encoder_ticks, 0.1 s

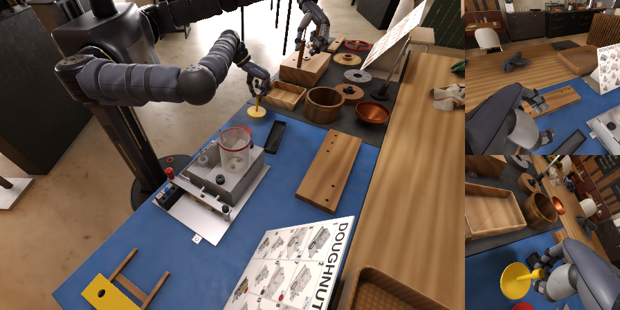R joints 91 7 -93 97 53 -91 80, 529 55 134, 2 -18 -98, 99 12 0, 13, tips 15 31 124, 24 59 126, 6 58 125, -10 40 59, -21 39 54. L joints 99 23 -80 52 118 -66 10, 675 41 318, -29 -50 -82, -87 50 0, 35, tips 15 -22 124, 23 -72 125, 6 -72 125, -10 -40 66, -22 -39 60. Torso joints 622. Base. Camera 579 -702 625, -15 65 -75, 98 17 -5
3089,2132,989,3149,2656,1010,2957,13,15,31,124,24,59,126,6,58,125,-10,40,59,-21,39,54,3171,2304,1136,2645,3392,1299,2162,35,15,-22,124,23,-72,125,6,-72,125,-10,-40,66,-22,-39,60,622,0,0,2048

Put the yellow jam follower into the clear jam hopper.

3133,2182,1039,3194,2704,983,2910,0,17,42,121,23,52,124,6,55,123,-10,41,57,-21,40,52,3171,2305,1136,2646,3392,1300,2163,35,15,-22,124,23,-71,125,7,-72,125,-10,-40,66,-21,-39,59,622,0,0,2048
